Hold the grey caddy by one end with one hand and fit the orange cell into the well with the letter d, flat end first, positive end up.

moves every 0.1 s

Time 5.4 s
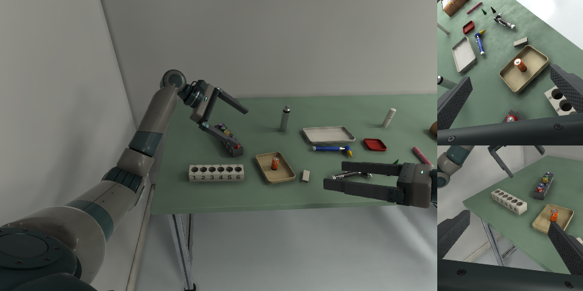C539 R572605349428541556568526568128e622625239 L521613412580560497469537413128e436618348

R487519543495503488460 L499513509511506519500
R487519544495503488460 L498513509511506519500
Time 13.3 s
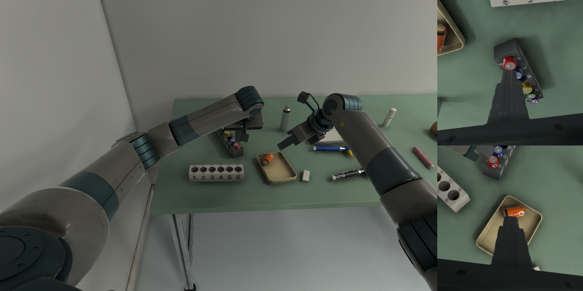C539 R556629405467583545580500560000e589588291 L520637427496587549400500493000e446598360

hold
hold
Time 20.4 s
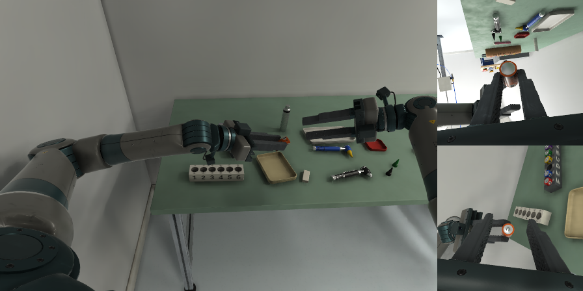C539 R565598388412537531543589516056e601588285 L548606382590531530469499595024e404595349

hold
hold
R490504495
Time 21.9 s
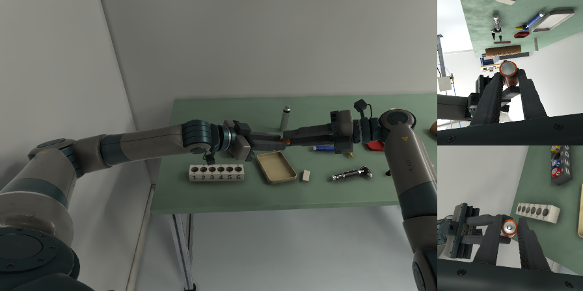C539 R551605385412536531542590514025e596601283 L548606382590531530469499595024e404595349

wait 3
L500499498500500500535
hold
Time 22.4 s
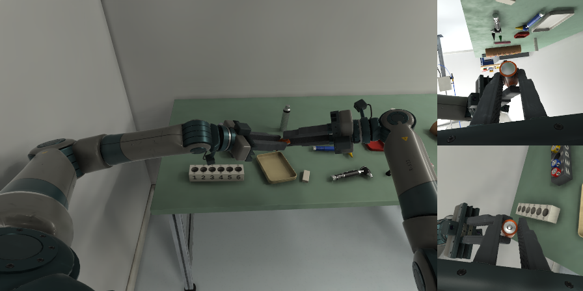C539 R551605385412536531542590514025e596601283 L548606382590531530469499595033e404595349

hold
hold
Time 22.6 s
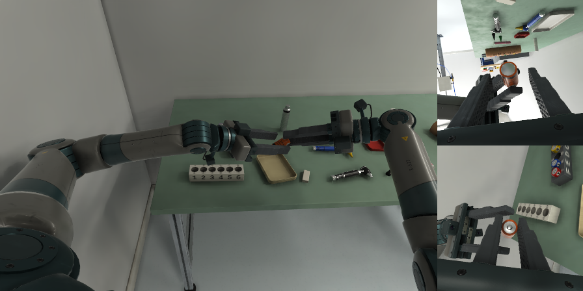C539 R551605385412536531541590514025e596601283 L548606382590531530469499595059e404595349

R505497499 L495497497
R514492502 L485494495500499500500
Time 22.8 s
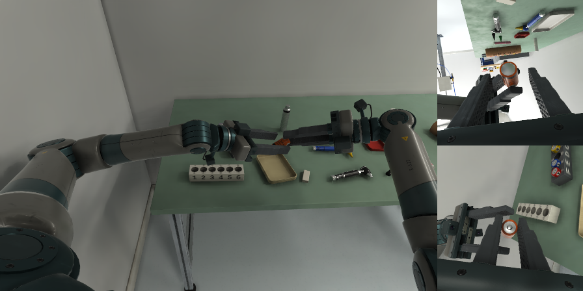C539 R551605385412536530541590514025e596601283 L548606382590531530469499595059e404595349

R519489503503498498500 L478495498498495501500
R518489502507493495500 L477500507495489502500
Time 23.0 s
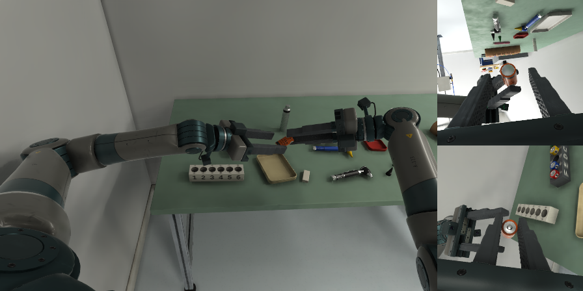C539 R554603386412536530541590515025e597598284 L544605382590531532467499594059e400593348

R512493499510490491500 L482506516493484503500e501506498
R506497497512487489500 L486511523491481504500e510511501
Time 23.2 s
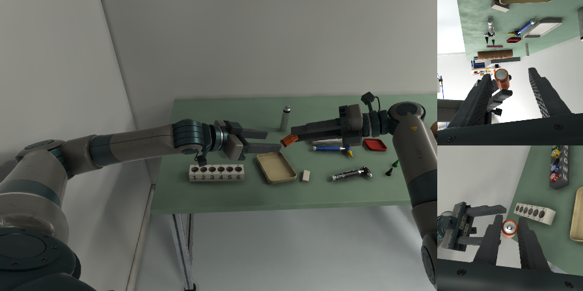C539 R557602387412538527544587523025e598592286 L541606384586534538459503591059e399594347

R502499495512487488500 L489513526490479504500
R500500494513486489500 L490513526490479505500
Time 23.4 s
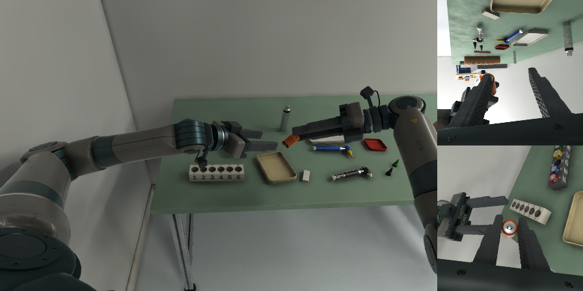C539 R557602386412542523548582532025e597587288 L539608389580539545449507585059e401596347

R498501493513486488500 L490513526490479505500
R497501493513486488500 L490513526491479505500
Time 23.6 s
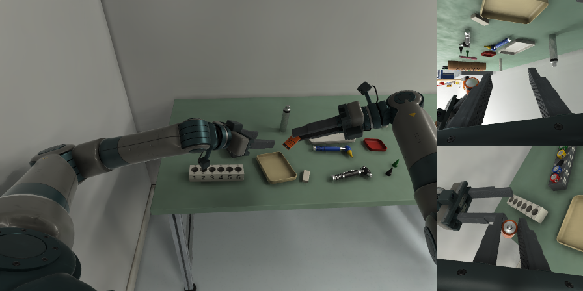C539 R557603385414546519550575543025e596583290 L537611394573544552438510578059e405599348

R497501493513486488500 L489514525490479505522
R497502493513486489500 L489514524490479505500
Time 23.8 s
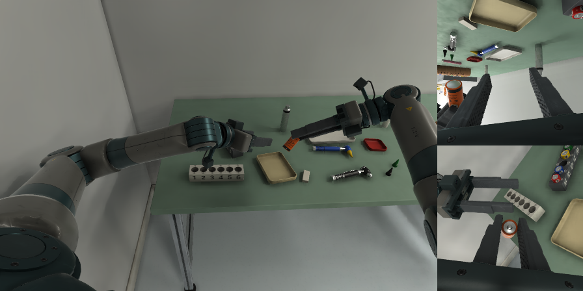C539 R557603385416551516551568552025e595580291 L535614398565549558429513569077e409601349

R497502493513486489500 L489513524490479505500
R497503493512486489500 L489513524490479505500
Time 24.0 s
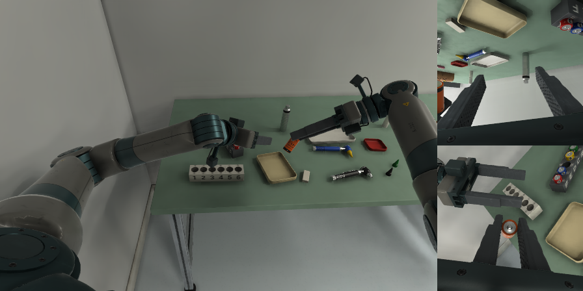C539 R556604384418556513551560562025e594578292 L533616403556555562421515559081e414602351

R496502493512486488500 L489513524491479505500
R496502493513486488500 L489513523491478505500
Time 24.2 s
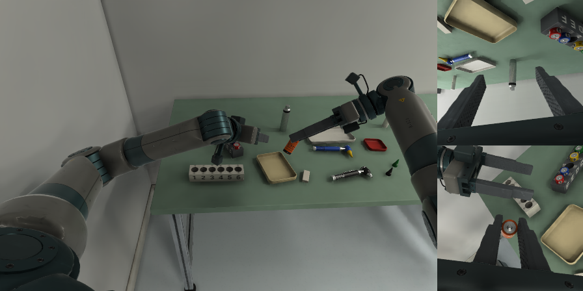C539 R556604383421560511549552570025e593576293 L531619407547560565414516548081e419604352

R496502493513486488500 L489514522491478505500
R497502493513486489500 L489513522490479505500e535500510
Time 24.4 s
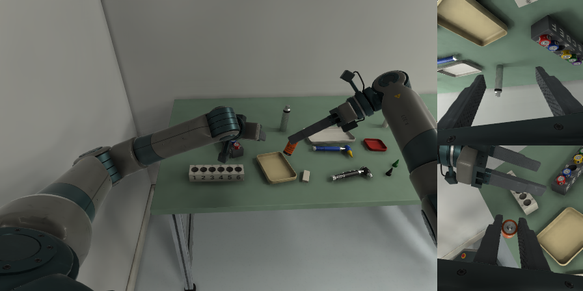C539 R555605383425565509547543578025e593575293 L529621411536565567408515535081e425605354

R498502493513486489500 L489513522490479505500
R498502494513486489500 L488512522490479504500
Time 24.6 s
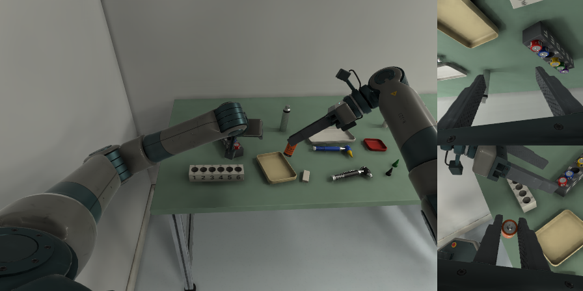C539 R554606382429570508542533584025e593575293 L527624416526570567404514523081e431604355

R497502494513486489500 L488513520490479504500
R497502494513486489500 L488513520490479505500
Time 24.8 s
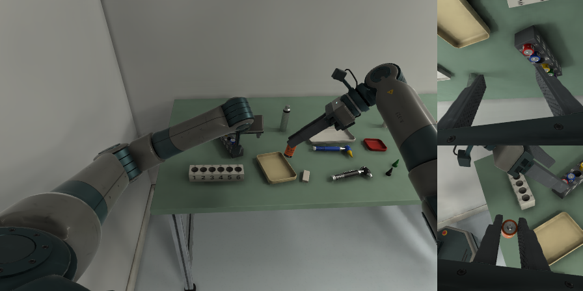C539 R554606381433574508537524590025e593575293 L525626419516574565401513510081e436604356

R497502494512486489500 L489512520490479505500
R497502494512487490500 L489512520491479505500
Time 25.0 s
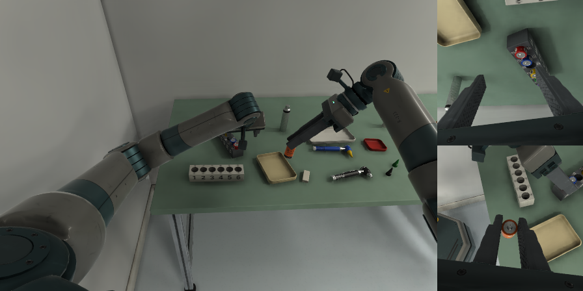C539 R553607381437578508531515594025e594576292 L523629423506579562401511497081e443604357

R498501495511488491500e498503500 L490512520491479505500
R498500496509490493500 L489512519491480505500
